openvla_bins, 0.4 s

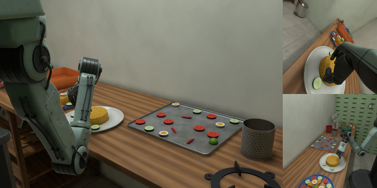R -261 76 1232, 16 86 49, -72 -24 66, 20, tips 22 29 129, 23 84 131, 8 53 89, -13 48 80. Base. Camera 547, -4 -94 -33

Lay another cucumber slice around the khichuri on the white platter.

128 127 128 128 128 128 63 128 126 128 128 129 128 128 128 128 128 128 128 128 128 128
